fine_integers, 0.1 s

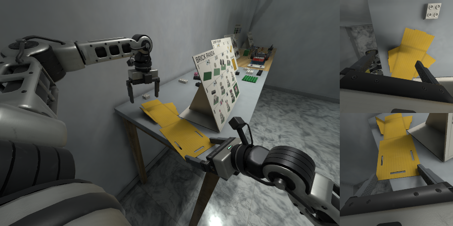R 374 127 18, 21 79 -58, 97 -25 0, 110. L 426 443 84, -6 2 -100, 95 -29 -7, 110. Base. Head 38 36. Camera 109 54 345, 64 50 -58, 61 -79 0
37366,12673,1787,-18855,-14577,-9730,11000,42574,44324,8422,-24787,-18357,581,10972,0,0,0,6611,6203

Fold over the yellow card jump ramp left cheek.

37376,12631,1407,-18949,-14636,-9645,11000,42139,44472,6525,-25344,-18769,-120,10972,-5,-1,1,6604,6201
